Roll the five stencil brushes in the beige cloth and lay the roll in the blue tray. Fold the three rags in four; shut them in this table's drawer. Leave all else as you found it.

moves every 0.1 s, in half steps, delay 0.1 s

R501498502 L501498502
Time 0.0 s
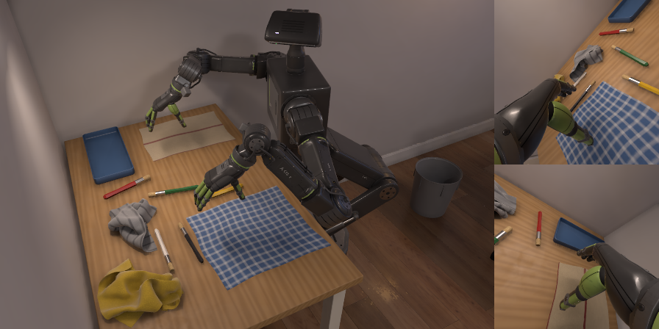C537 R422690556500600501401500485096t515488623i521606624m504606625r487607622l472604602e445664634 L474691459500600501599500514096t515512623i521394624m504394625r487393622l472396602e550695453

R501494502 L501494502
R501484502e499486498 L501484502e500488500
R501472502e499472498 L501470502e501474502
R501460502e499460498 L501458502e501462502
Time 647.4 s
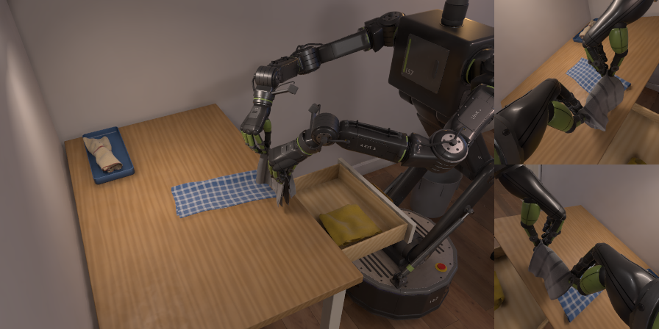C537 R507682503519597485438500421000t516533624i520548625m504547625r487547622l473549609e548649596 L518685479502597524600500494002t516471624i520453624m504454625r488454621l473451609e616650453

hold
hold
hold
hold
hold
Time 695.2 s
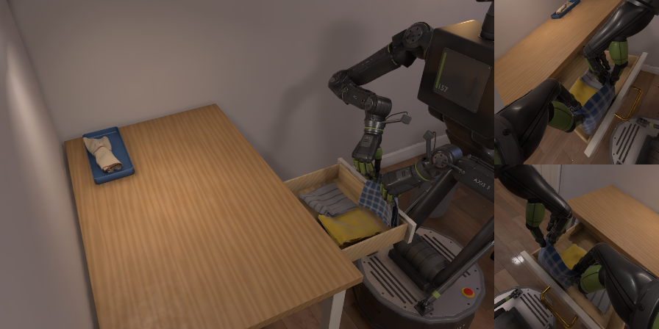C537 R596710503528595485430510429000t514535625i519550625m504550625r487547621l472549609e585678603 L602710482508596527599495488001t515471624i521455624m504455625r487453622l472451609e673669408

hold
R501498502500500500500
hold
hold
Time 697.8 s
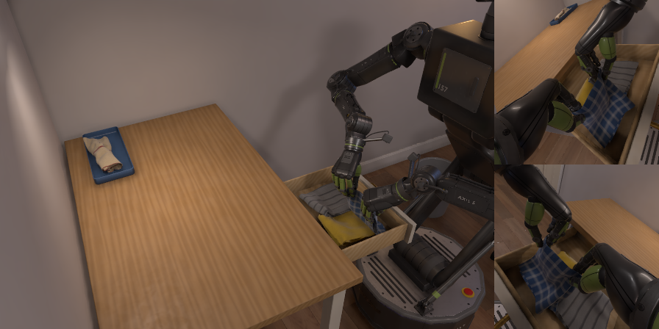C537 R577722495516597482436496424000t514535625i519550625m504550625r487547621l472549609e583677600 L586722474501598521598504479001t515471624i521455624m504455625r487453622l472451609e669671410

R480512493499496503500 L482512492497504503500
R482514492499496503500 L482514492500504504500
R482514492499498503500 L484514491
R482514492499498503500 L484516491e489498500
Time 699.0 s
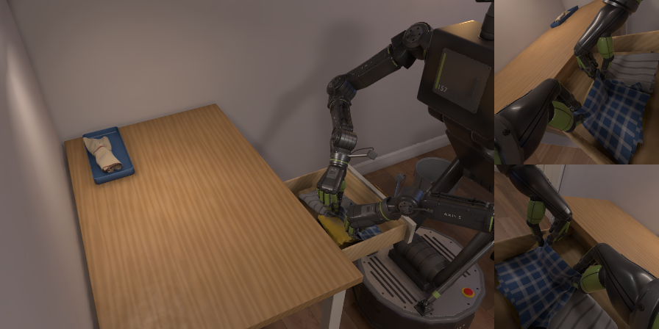C537 R565732489511597480439490422000t514535625i519550625m504550625r487547621l472549609e582679595 L574733469495598521597510476001t515470624i521454624m504455625r487453622l472451609e664672413

hold
hold
hold
hold
R501498502498500501500t503519493i501490496m500496498r500501501l500502500 L502498499499500503500t501483494i499506497m500502498r500498500l500498500
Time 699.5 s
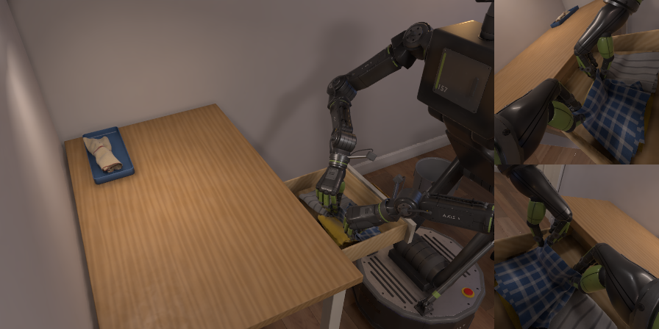C537 R564733489510597479439490422000t514535625i519550625m504550625r487547621l472549609e582679595 L574734468495598521597510476001t515470624i521454624m504455625r487453622l472451609e663673413

R498498501499500503500t502508497i502501500m500504500r500509501l499507501 L500498500500500504500t501490497i500496500m500493500r500493500l499492501
R498498501499500503500t501497499i502512500m500511500r499515501l499516501 Lt500499500i501485503m500484501r499480502l499485501
R498496501497500503500t501492500i500515500m500511500r500516500l500519500 L497498499501500504500t500502500i501481502m500479502r500486500l500484500
R498496501t501489501i500513499m500513500r501511500l500513500 Lt500504501i501480501m500485501r501492499l500490500
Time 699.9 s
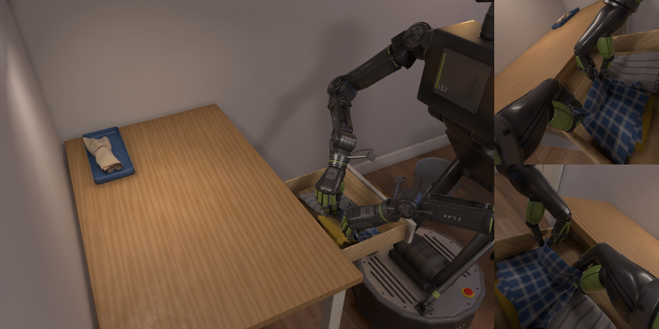C537 R563733489509597478439488422005t515536623i521555626m504557625r487558622l472559610e583680595 L573734468493597521596512476007t515469624i521449626m504445625r487441623l471441610e664673413

R497496499496500501500t500493501i500509500m500508500r501507499l501506499 L498496501500500504500r501495498l501494499
R497496497495500504500t500498500i500503500m500504500 L496496500500500506500t500502500i500494498l501496499
R494496500493502505500 L495496498501498508500i500500499
R493494498491502506500 L494494496502498510500l500498500
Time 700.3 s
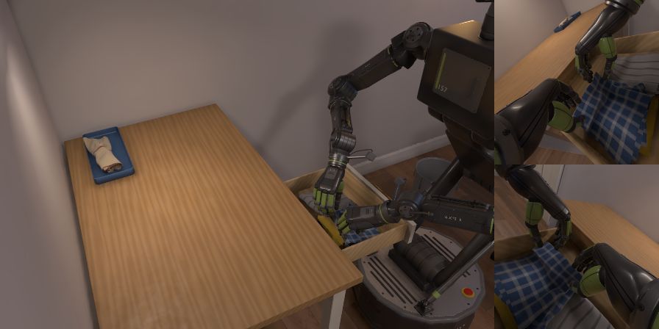C537 R562732489507597475439484422024t515527624i521567625m504567625r488567621l473568609e583680595 L572734468489597522596516476024t515473624i521433625m504433626r488434621l472432609e664673413

R490494497492502507500 L495492498503498512500
R492494497492502507500 L494492496502498510500
R493492498492502507500 L495492498502498510500
R493492498492502507500 L494490496502498510500
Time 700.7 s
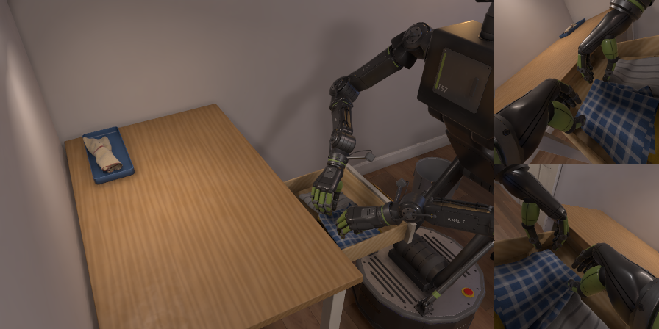C537 R560731488502595469439477424024t515527624i521566625m504566625r488567621l473568609e585682596 L570732467482596523595523478024t515473624i521434625m504433626r488433621l472431609e667675414

R493490498492502507500 L495488498502498510500
R493488498492502507500 L494488496502498510500
R496486500492502507500 L494486496502498510500
R496486501494502507500 L496484495502498510500
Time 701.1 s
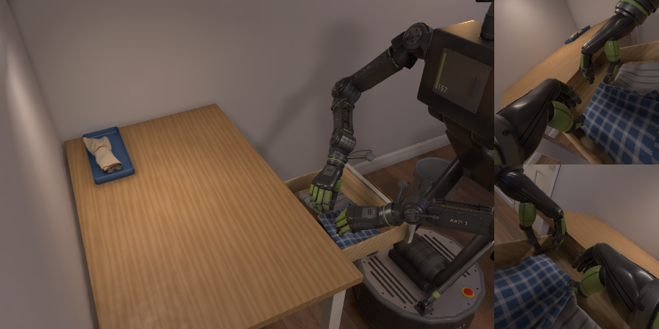C537 R558729487496593463439468427024t515527624i521566625m504566625r488567621l473568609e588684598 L568730466474593524593532480024t515473624i521434625m504433626r488433621l472431609e669676414

R496484501494504507500 L497482499503496507500
R498484501494504507500 L499482498502496506500
R501482502494504507500e508504505 L500482500501496504500
R501480504495504508500 L502480499498496501500
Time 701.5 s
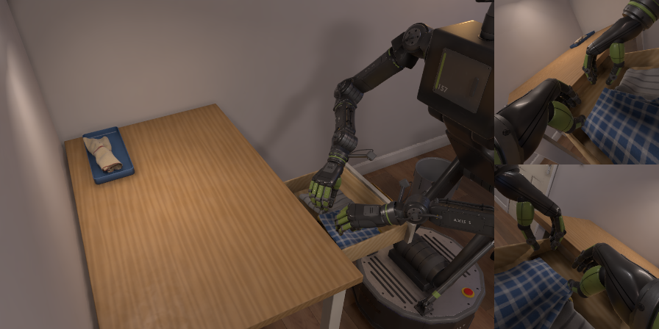C537 R557726487490591460439462430024t515527624i521566625m504566625r488567621l473568609e590685599 L567726466469592525592536483024t515473624i521434625m504433626r488433621l472431609e671677415

R505480507497506508500 L505478502497496499500
R507478508496508506500 L507476502499494498500
R508476510496508506500 L508474499499492498500
R508476510498508507500 L508474499499492498500
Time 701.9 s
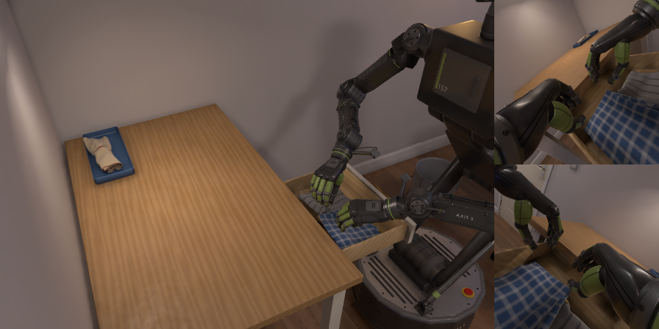C537 R558722488484589458438458434024t515527624i521566625m504566625r488567621l473568609e593686600 L568722466469592523593535486024t515473624i521434625m504433626r488433621l472431609e672678415

R509478512498508507500 L509474501499494496500
R507480512498508507500 L508476499497494497500
R506482510498506505500 L508478499497494499500
R507484508500506504500 L509482501499496498500
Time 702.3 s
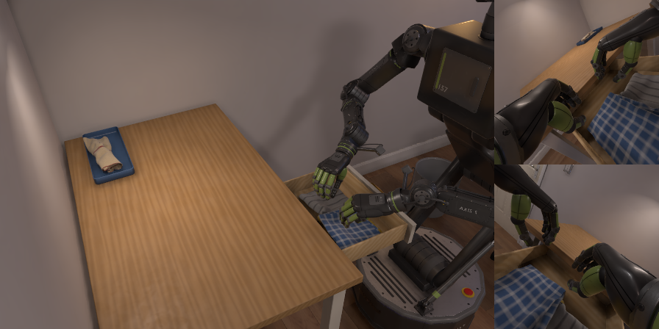C537 R559717491477588458436454439024t515527624i521566625m504566625r488567621l473568609e598689602 L570717465470593520594533490024t515473624i521434625m504433626r488433621l472431609e674678415

R505486507 L507486502499496496500
R504492505 L504492500499498498500
hold
hold
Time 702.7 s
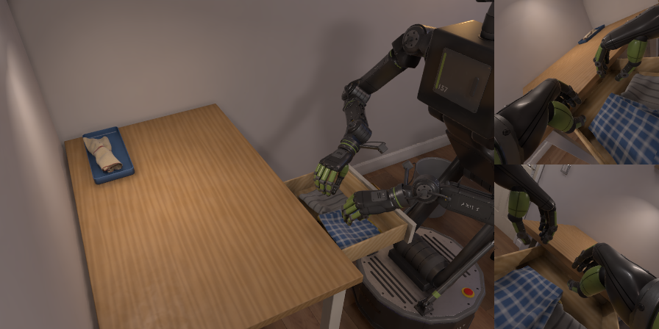C537 R559715492475588458435453440024t515527624i521566625m504566625r488567621l473568609e598689603 L571715465470594519595532492024t515473624i521434625m504433626r488433621l472431609e674678415

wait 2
R510504498504504499500t500505500i500495500m500495500r500496500l500495500 L505494496499500498500
R522508496509506496500 L508490493501500497500
R531512492513508495500i500495500m500495500r500496500l500495500 L512486487501500497500
R533516491517510493500t500504500i500495500m500495500r500496500l500495500 L513486484500500496500
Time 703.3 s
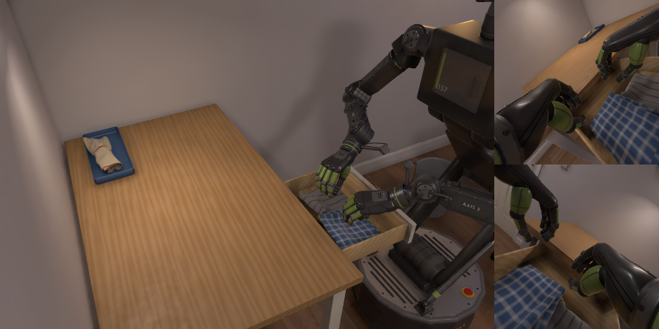C537 R562717491476590463433457440016t515531624i521562625m504562625r488564621l473564609e600691599 L572714464472594520595530492024t515473624i521434625m504433626r488433621l472431609e675676413

R534518493519510493500t500503500i500495500m500495500r500496500l500495500 L514484482500502496500
R534518493517508493500t500503500i500494500m500495500r500496500l500495500 L516484481502502495500
R532520494515508494500t500504500i500494500m500495500r500496500l500495500e508514467 L517484483502500495500
R532522494515508494500i500494500m500495500r500496500l500495500e508514467 L517484483500500494500
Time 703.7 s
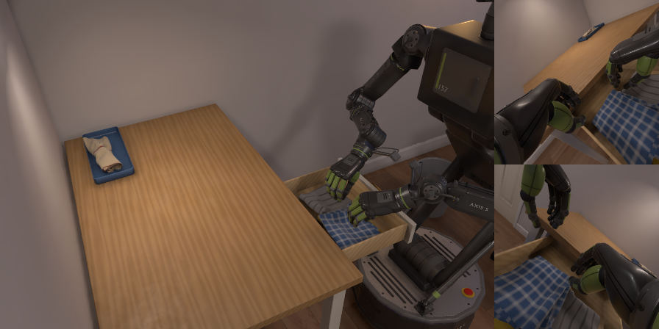C537 R568721490478594475427467440008t515534624i521557626m504557625r488560621l473559609e602694594 L575712460475595521596527492024t515473624i521434625m504433626r488433621l472431609e677672410

R532520494516508496500t500504500i500495500m500495500r500496500l500495500 L517486483500500494500
R533522496516508496500t500504500r500496500 L517488483502502493500
R533524496516508496500t500504500r500496500 L519486482502502493500
R531524497514508497500t500504500m500499500r500496500 L519486482500502494500
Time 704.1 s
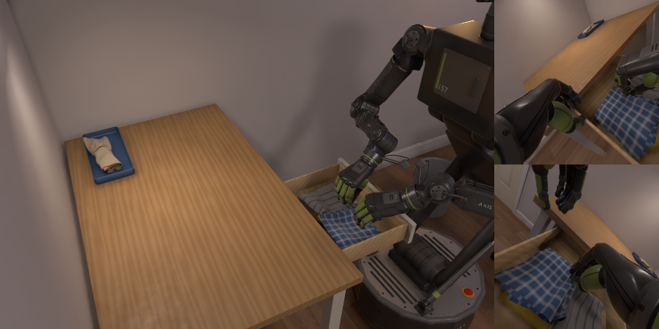C537 R576727489481597488422478441000t515539624i521552626m504551626r488555621l473553609e606698585 L578709455480596522597522491024t515473624i521434625m504433626r488433621l472431609e680666406

R529526497513508495500t500502499i500497499m500499499 L519488482500502494500
R525528497515508494500t500507498i499495498m500498499 L521490481502504493500
R522532496517506493500m500498499 L519490484502504493500
R520536496517506493500t501507498 L518490485500504494500
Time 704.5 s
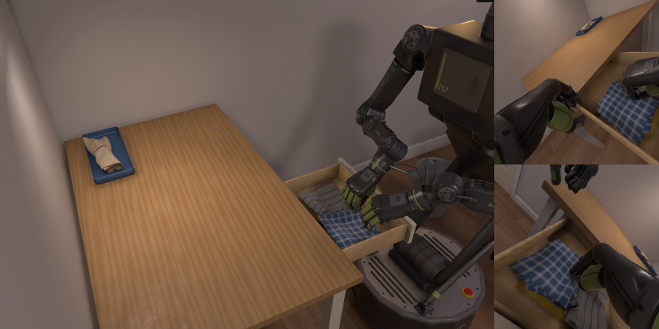C537 R582733488484599500418487444000t515541624i521551626m504550625r488551621l473553609e609701578 L583707451485596522598518490024t515473624i521434625m504433626r488433621l472431609e682661403

R516534498515506494500t501506498 L513492489500502494500
R513528499513504495500i500495498 L510494492500502496500
R509516501
hold
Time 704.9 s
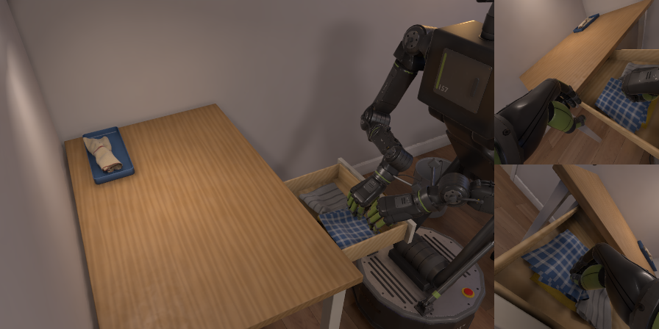C537 R585739488488599510416495446000t515542624i521551626m504550625r488551621l473553609e611702573 L585706448489597523598514488024t515473624i521434625m504433626r488433621l472431609e684659402

R501498502
hold
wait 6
R501500502
R501502502
